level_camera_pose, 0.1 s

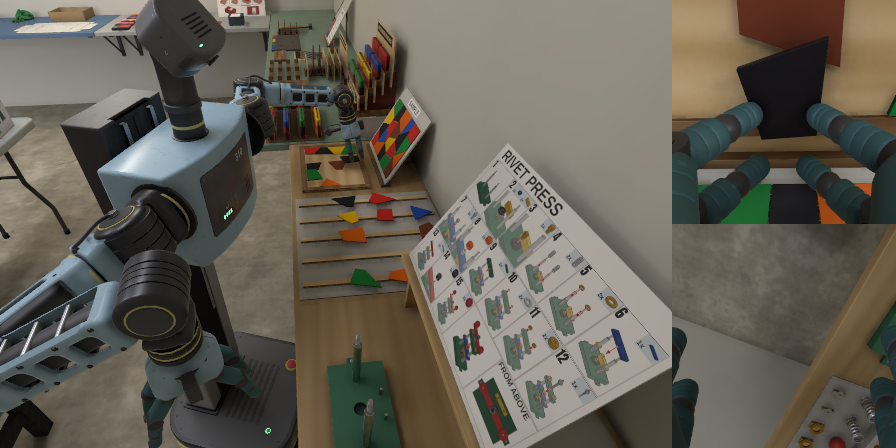R -183 518 255, 0 100 0, 87 0 50, 112, tips 19 -66 131, 19 66 131, -19 66 131, -19 -66 131. L 72 696 1260, 23 97 1, -7 1 100, 25, tips 18 21 131, 19 -21 131, -19 -17 130, -19 16 130. Base. Camera 747, 0 63 78, 100 0 0
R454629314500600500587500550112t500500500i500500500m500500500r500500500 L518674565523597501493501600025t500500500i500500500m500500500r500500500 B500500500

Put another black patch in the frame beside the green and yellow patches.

R454629314499600500587500550112 L517676579524597500500500600011t500497499i500506499m500501500
